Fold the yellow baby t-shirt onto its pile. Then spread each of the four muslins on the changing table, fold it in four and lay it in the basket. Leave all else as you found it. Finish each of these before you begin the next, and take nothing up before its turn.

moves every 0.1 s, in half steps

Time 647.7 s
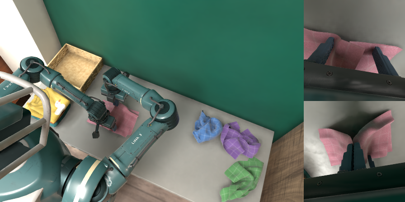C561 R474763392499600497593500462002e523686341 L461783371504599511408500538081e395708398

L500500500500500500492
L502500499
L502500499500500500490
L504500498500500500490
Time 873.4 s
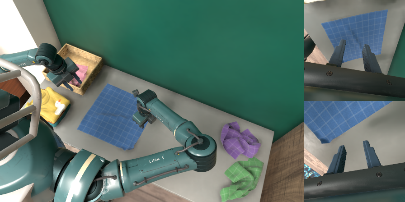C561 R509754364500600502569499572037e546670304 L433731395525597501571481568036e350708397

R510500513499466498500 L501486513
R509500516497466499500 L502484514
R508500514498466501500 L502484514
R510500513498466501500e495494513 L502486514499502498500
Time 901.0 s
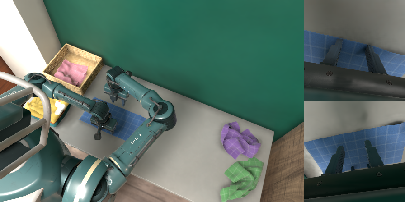C561 R476766396498600495593500462043e522690342 L462784366501600502407500538049e392726393

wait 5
L501506502
L501508502
R500500500
L500508500
hold
hold
L500508500499500498492
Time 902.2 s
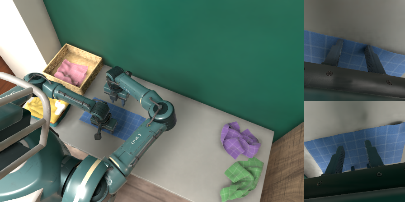C561 R476766396498600495593500462043e522690342 L462784366500600502407500538046e393726393

hold
hold
hold
L502508499500500500492
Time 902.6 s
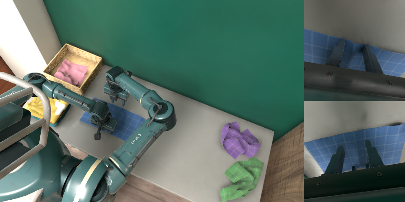C561 R476766396498600495593500462043e522690342 L462784366501600502407500538039e392726393

hold
hold
hold
L500508500497500499494
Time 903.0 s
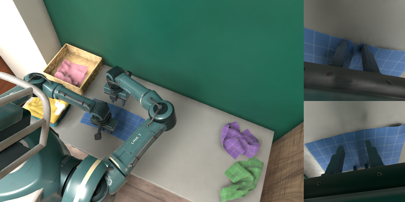C561 R476766396498600495593500462043e522690342 L462784366500600502407500538027e393726393

hold
L500508500500500500500
hold
L499508498500500500493
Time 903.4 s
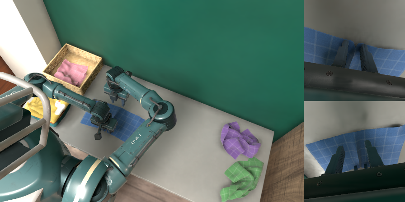C561 R476766396498600495593500462043e522690342 L462784366500600502407500538021e393726393

Le498496501
hold
hold
L500508500500500500495
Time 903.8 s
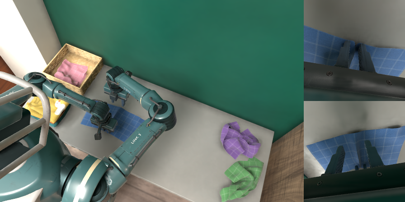C561 R476766396498600495593500462043e522690342 L462784366501600502407500538015e393726393

hold
hold
L497508499
L497508499498500501495
hold
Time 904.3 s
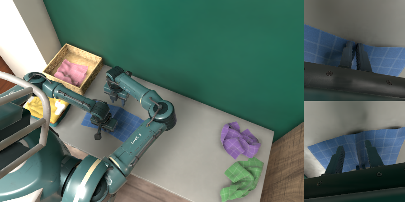C561 R476766396498600495593500462043e522690342 L462784366500600502407500538010e393726393

hold
L500508500500500500500
L500508500500500500497
hold
L497508499
hold
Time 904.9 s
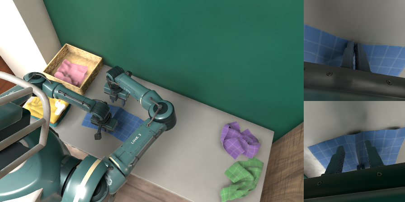C561 R476766396498600495593500462043e522690342 L462784366501600502407500538006e393726393

L497508499500500500497
hold
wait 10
L500506500
L500500500
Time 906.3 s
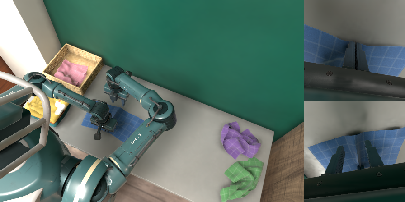C561 R476766396498600495593500462043e522690342 L462784366501600502407500538002e393726393

L499492498498500501506
L499490498
L500494500500500500500
hold
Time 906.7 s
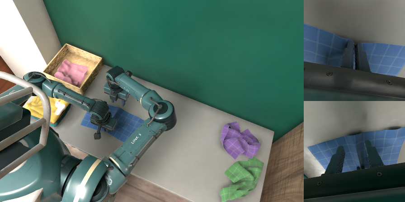C561 R476766396498600495593500462043e522690342 L462783366501600501407500538006e393725393

L501500502500500500513
hold
hold
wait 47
L500500500500500500507
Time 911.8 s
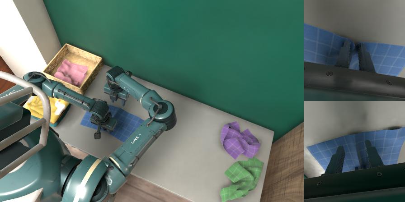C561 R476767396498600495593500462043e522690342 L462783366501600501407500538019e393725393

hold
hold
hold
L501498502
L503500507
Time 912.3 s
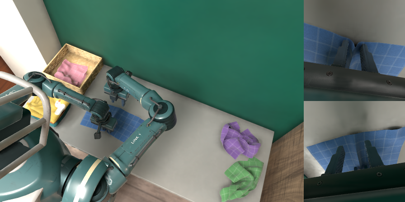C561 R476767396498600495593500462043e522690342 L462783366501600501407500538026e393725393

L505500513
L508502514500500500503
L507502512
L504504509
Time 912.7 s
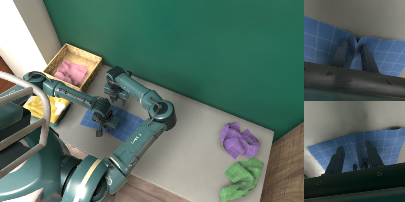C561 R476767396498600495593500462043e522690342 L464783369500600501407500538029e393725393

L502506504500500500497
L500508500
L500506500500500500490
L501504502
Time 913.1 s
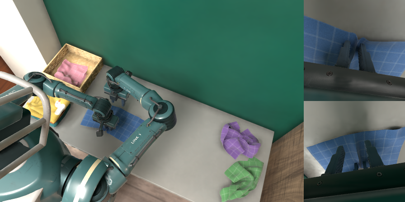C561 R476766396498600495593500462043e522690342 L464784370500600501407500538019e393725393

L501504502500500500509
hold
hold
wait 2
L500504500502500499492
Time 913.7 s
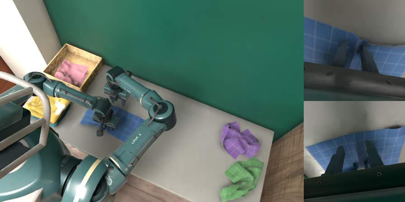C561 R476767396498600495593500462043e522690342 L464784370500600501407500538027e393725393

L498504501
L498504501500500500500
hold
hold
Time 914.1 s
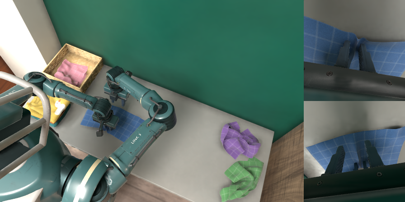C561 R476767396498600495593500462043e522690342 L464784370501600502407500538020e393725393

L500504500500500500494
hold
hold
L498506501
L498506501500500500495
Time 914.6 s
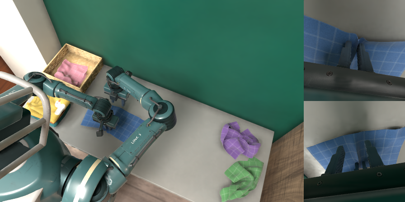C561 R476766396498600495593500462043e522690342 L464784370501600502408500538014e393725393

hold
L500506500500500500497
hold
hold
L498506501
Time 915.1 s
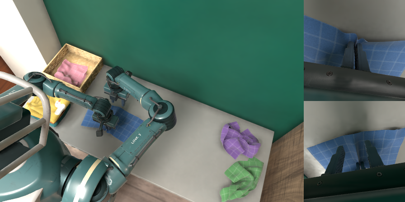C561 R476766396498600495593500462043e522690342 L464784370501600502408500538005e393725393

hold
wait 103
L497494499
L499482498502500499500
L500474500504500498500
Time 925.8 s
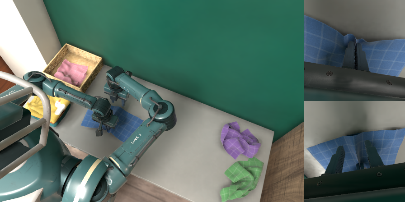C561 R476767396498600495593500462043e522690342 L463783370501600502408500538002e393724393

L499470498504500498495
L501470497504498498500
L502470499
L502470499502500499500
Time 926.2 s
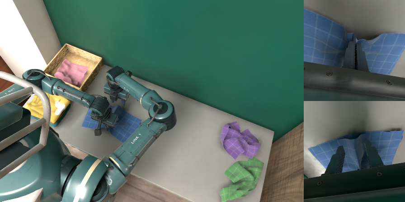C561 R476766396498600495593500462043e522690342 L464776369502600505407500537002e393722394

L501472497504502498500
L499482498
hold
hold
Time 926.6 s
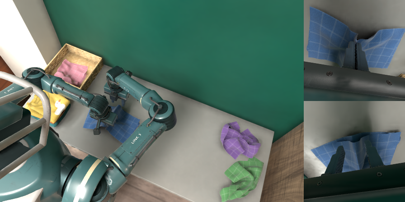C561 R476766396498600495593500462043e522690342 L464772369503600506408500538002e394720395

hold
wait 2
R499516498498500501500
R499532498
R498540496498500501500
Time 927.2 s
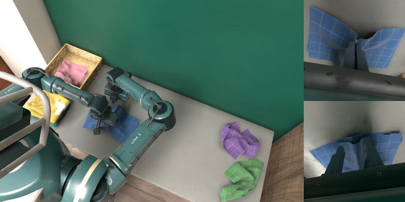C561 R476770395498600494593500462043e522692343 L464772369503600506408500538002e394720395

R497538497498500501503
R497538497498500501500
R498538496498500501500
R498538496498500501500
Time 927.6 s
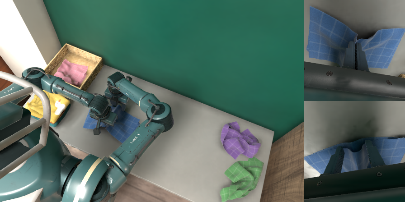C561 R475778395497600493592500462046e520697344 L464772369503600506408500538002e394720395

R497536497
R497522499
hold
R502506499498500501500
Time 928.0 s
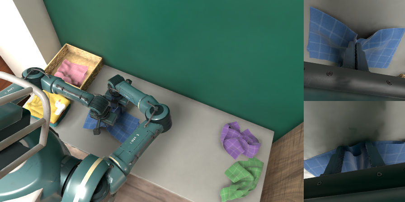C561 R475782395497600492592500462046e519699344 L464772369503600506408500538002e394720395

hold
hold
R499504498500500500490
hold
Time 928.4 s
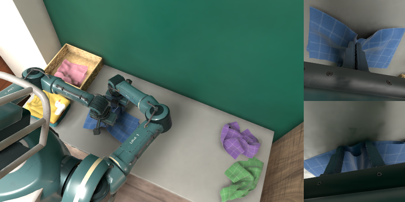C561 R475782395496600492593500462043e519700344 L464772369503600506408500538002e394720395

hold
hold
R502506499499500498490
hold
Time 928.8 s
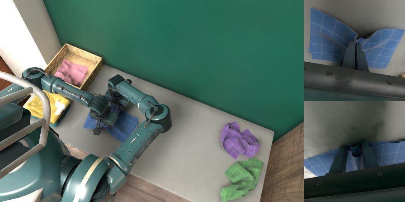C561 R475782395497600492593500462027e519700344 L464772369503600506408500538002e394720395

R501506497
hold
hold
R501506497498500501490
R503506497498500501490
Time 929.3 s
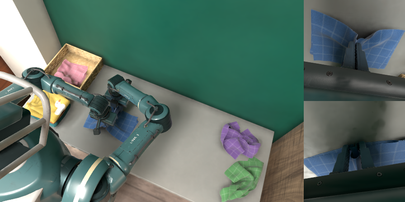C561 R475782395497600492593500462018e519700344 L464772369503600506408500538002e394720395

R503506497
R501506497500500500503
R501506497499500498495
hold
